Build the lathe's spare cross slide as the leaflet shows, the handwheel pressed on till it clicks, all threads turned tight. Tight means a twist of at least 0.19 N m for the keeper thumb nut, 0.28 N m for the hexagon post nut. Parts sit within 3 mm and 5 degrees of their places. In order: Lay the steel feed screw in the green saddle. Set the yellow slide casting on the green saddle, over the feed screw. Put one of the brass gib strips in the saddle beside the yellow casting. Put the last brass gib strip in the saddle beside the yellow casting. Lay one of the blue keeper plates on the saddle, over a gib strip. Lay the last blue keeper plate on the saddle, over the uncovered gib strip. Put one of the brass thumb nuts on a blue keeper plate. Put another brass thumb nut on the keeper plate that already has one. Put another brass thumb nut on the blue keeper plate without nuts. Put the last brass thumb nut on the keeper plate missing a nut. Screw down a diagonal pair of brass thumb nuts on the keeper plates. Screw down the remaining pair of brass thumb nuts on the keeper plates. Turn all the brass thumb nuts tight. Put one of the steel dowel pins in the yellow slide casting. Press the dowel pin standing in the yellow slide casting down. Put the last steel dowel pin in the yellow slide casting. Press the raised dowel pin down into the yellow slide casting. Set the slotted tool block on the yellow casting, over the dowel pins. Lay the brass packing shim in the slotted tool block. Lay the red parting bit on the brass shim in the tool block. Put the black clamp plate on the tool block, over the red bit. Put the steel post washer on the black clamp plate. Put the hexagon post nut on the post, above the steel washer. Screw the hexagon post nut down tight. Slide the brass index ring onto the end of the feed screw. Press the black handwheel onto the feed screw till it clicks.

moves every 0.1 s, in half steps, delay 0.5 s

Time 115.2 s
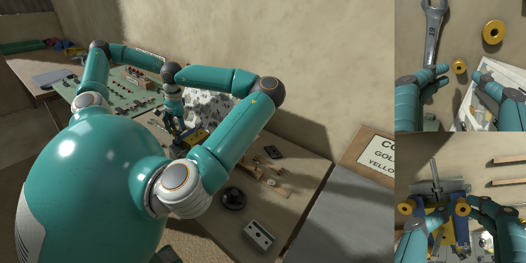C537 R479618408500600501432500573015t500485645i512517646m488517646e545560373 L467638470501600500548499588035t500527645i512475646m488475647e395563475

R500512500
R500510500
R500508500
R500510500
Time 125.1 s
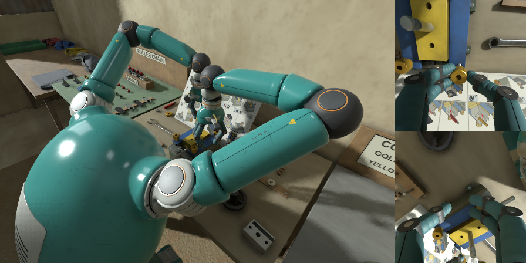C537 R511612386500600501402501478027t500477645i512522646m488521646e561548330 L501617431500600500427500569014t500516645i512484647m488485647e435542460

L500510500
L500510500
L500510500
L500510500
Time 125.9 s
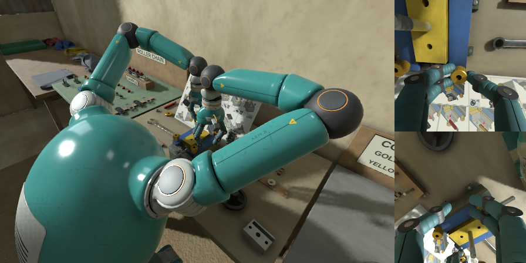C537 R511612386500600501402501478027t500477645i512522646m488521646e561548330 L501621431504600498427504569014t500516645i512484647m488485647e433544462

Li500513495
L500502500500526500500
L502504499500570500500
L503504500500600500500
L502502499500610500500e509526513
L503504498500612500500
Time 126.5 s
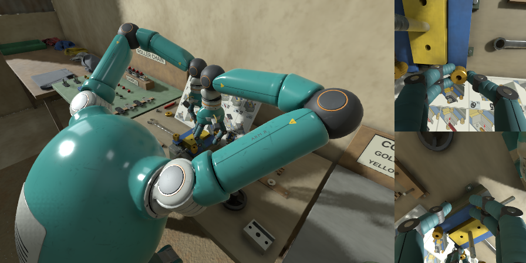C537 R511612386500600501402501478027t500477645i512522646m488521646e561548330 L501622431504600498427504569014t500516645i512484647m488485646e433545462

L502504496502612499500
L500504497502612499500
L499504496502612499500e509522509
L499504496502612499500
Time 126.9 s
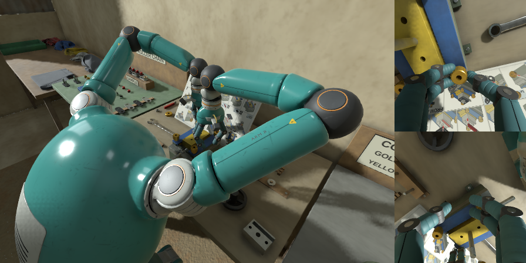C537 R511612386500600501402501478027t500477645i512522646m488521646e561548330 L501622431503600497464504593014t500516645i512485646m488485646e434548464

L499504496502610499500e509518506
L499504496502612499500
L499504496500612497500
L498504497499610498500e503520508
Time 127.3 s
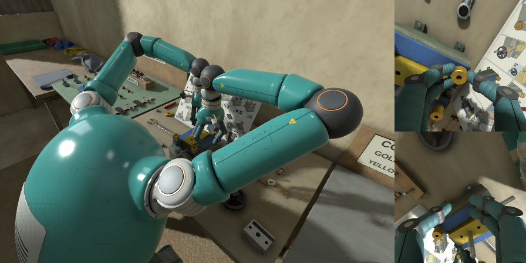C537 R511612386500600501402501478027t500477645i512522646m488521646e560548330 L501622431501600497544503590014t500517645i512485646m488485646e436554467

L498504497499610498500
L498504497500612497500
L498502497500610497500
L498504497499612498500e502518506
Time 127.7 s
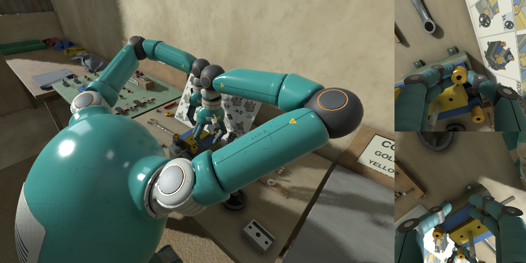C537 R511612386500600501402501478027t500477645i512522646m488521646e560547330 L501622431500600499596500527014t500517645i512485646m488485646e438558468

L498504497499610498500
L498502497500610500500
L499504498500612500500
L499504498499610498500e505518504
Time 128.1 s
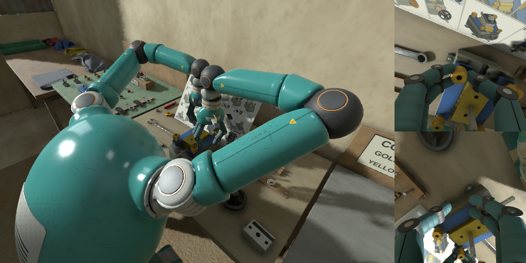C537 R511612386500600501402501478027t500477645i512522646m488521646e560548330 L501622431501600499590499456014t500517645i512485646m488485646e438563470

L499504498499610498500
L499504498499610498500
L500504497499610498500e502516503
L500504497500610500500
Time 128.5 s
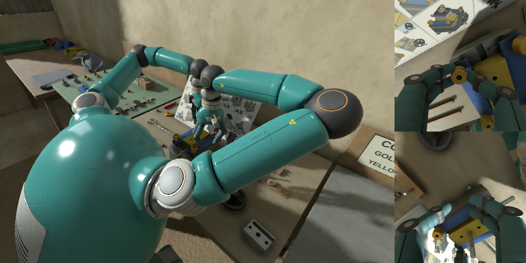C537 R511612386500600501402501478027t500477645i512522646m488521646e561548330 L501622431501600499528499404014t500517645i512485646m488485646e439567472

L500502497500610500500
L500504497499612498500
L502504496499612498500e504516502
L501504494500586500500
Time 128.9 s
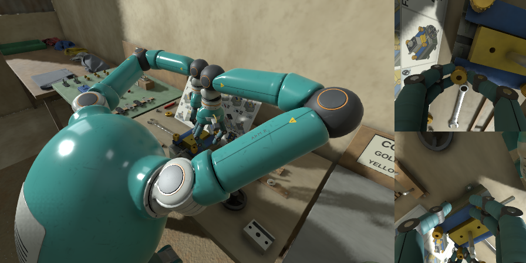C537 R511612386500600501402501478027t500477645i512522646m488521646e560547330 L501622431501600499439500421014t500517645i512485646m488485646e439571473

L501504494500542500500
hold
hold
L500498497t500489496i500509497m500508498
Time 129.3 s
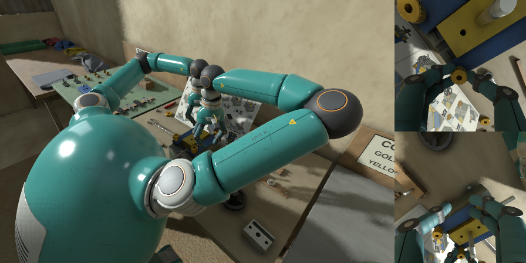C537 R511612386500600501402501478027t500477645i512522646m488521646e561548330 L501622431501600499402501481014t500517645i512485646m488485646e440575474

L500492500t500496499i500503499m500503499
Lt500501500i500499500m500499500
Lt500502500i500498500m500498500
Lt500503499i500497499m500497499
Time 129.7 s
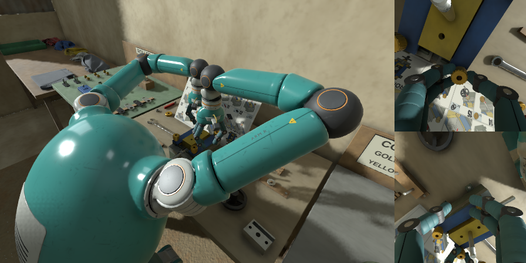C537 R511612386500600501402501478027t500477645i512522646m488521646e561548330 L501622432501600500404501530014t500517645i512485646m488485646e440576474

L500498500t500503499i500496499m500497499
Li500497500m500497500
Lt500501500i500497500m500497500
R500500500500496500500t500497500i500503500m500503500 L500500500500494500500t500501500
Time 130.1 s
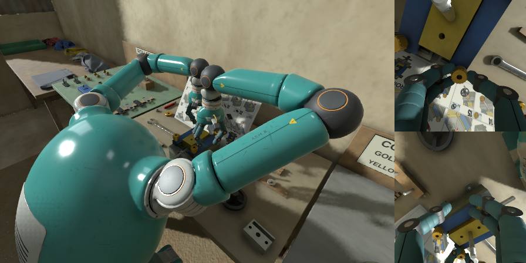C537 R511612386500600501402501478027t500477645i512522646m488521646e561548330 L501622432501600499405501530017t500518646i512484647m488484647e440576474

R498500501500474500500 L502496499500456500500m500498500
R496500501500450500500 L502494499501416502500
R494500502500430500500 L500496500501398502500t500501501e500476493
R494502502499414498500e505512514 L500498500501394502500
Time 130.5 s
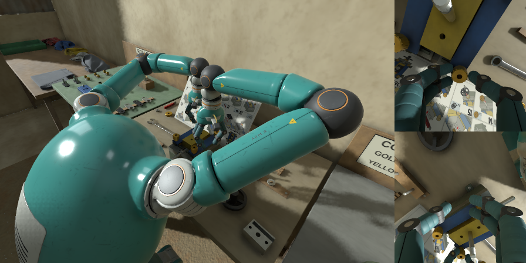C537 R511612386500600501402501478027t500477645i512522646m488521646e560548330 L501621432501600499405501530024t500522645i512480646m488481646e440575474

R492502503499410498500 L500500500500394500500
R492500503498408501500 L500500500500392500500
R492500503498406501500e506516515 L500500500500394500500i500499501
R492502503500406500500e503512515 L500500500500394500500
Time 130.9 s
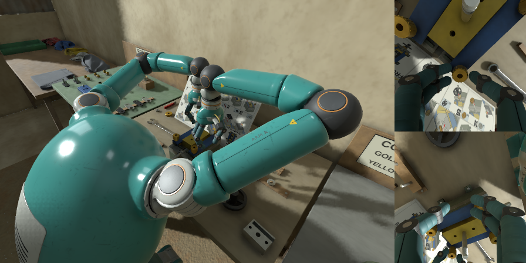C537 R510612386500600501409501459032t500475645i512524646m488524646e561549331 L501621431501600500400501498026t500523645i512479646m488479646e440574473

R491502501500408500500 L500500500500394500500
R493500500500408500500 L500500500500394500500e495476494
R494500502500406500500 L500500500498394501500
R492502503500408500500 L500498500500396500500
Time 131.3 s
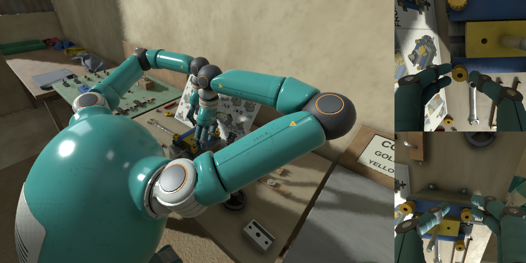C537 R509612387501600501446501416033t500474645i512525646m488524646e562552335 L501620431501600500425501433027t500523646i512479646m488478646e440570472

R492502503500408500500e503518518 L500500500500394500500
R492500503500408500500e500514517 L502500499500394500500
R492500503500408500500 L500500500498394501500
R494502502500410500500 L500500500498396501500e496476491
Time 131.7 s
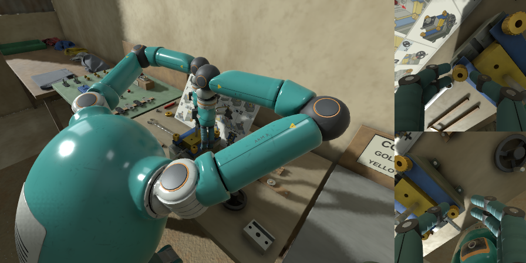C537 R507612387500600501523501403033t500474645i512525646m488524646e564556338 L501621431501600500507500400028t500523646i512477647m488478646e439566471

R492502503500406500500 L500500500501394502500
R491500501500406500500 L500498500501394502500
R494500502500408500500e500522520 L500500500500394500500
R494502502499408498500 L500500500500392500500
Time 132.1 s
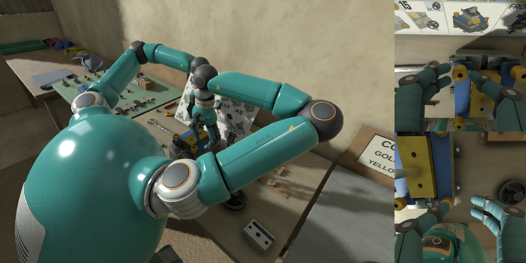C537 R505613388500600501575500434033t500474645i512525646m488524646e564560342 L501620431501600500570499428028t500523646i512477647m488478646e438562470

R492502503499408498500e500518520 L500500500500394500500
R492500503500408500500 L500500500500396500500
R492500503498406501500e498520518 L500498500500394500500e497474485
R492502503498408501500e494502512 L500500500498394501500
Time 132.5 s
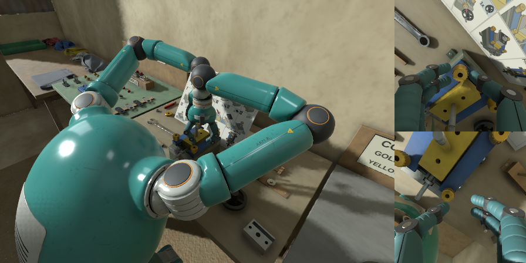C537 R503613388500600501600500507033t500474645i512525646m488524646e565566347 L501620431500600500600500510028t500523646i512477647m488478646e437557468

R491502501500408500500e494502512 L500502500498394501500
R491500501500408500500e496498508 L500502500500394500500
R494502502500408500500e497502507 L500506500501396502500
R494500502500406500500e496496505 L500502500500402500500
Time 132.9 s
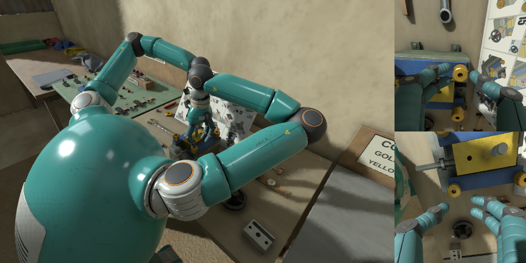C537 R502613389500600501571499570033t500474645i512525646m488524646e565570352 L501620431501600500561500579028t500523646i512477647m488478646e436553466

R494502502499408498500e497498507 L500504500500440500500
R492502503500408500500 L500500500500478500500
R492508503498410501500e498528521
R495518504500418500500e495532521
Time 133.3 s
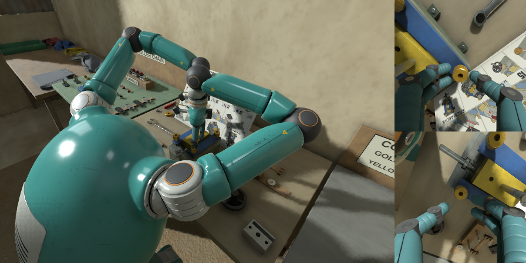C537 R500613389500600500509500600033t500474645i512525646m488524646e564571354 L501621431501600499486501599028t500523646i512477647m488478646e436547463

R496536501500448500500e499532513
R497548500500480500500
R500532500500494500500
hold
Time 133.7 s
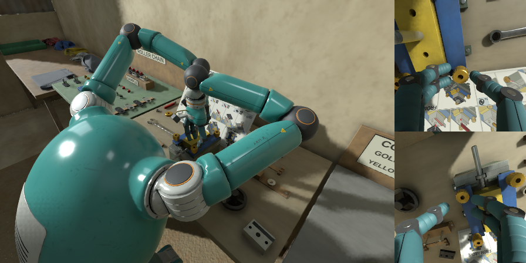C537 R498614390500600501442500581033t500474645i512525646m488524646e563573356 L501622431500600499442501581028t500523646i512477647m488478646e436545461

R500500500
hold
Rt500504500i500497500m500496500 Lt500495500i500505500m500503501
R498500501500502500500t500505500i500496500m500495500 L501500502t500494500i500506500m500504501
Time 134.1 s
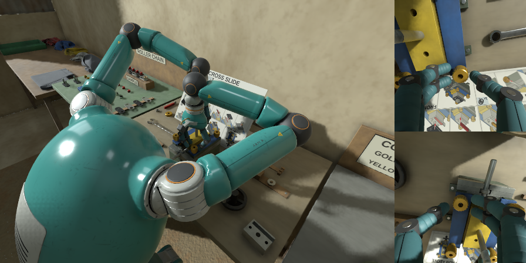C537 R498621390500600500414500552033t500474645i512525646m488524646e563580359 L501621431501600499442501581028t500523646i512477647m488478646e436544461

L501502502500502500500t500494500i500506500m500505500
Rt500505500i500496500m500495500 Lt500499500i500506500m500506500
Rt500505500i500496500m500495500 L500500500i500506500m500506500
Rt500499500m500495500 Li500501499m500506499
R500500500500506500500t500499500i500496501m500495500 L500500500500506500500t500497499i500503499m500501499
